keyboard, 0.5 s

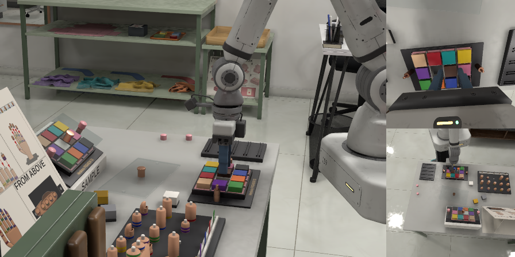R 90 573 1423, 1 100 0, 20 0 98, 36. Camera 606, 1 32 95, 100 -3 0

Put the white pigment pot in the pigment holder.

> a41 r32 s43 q1 z10
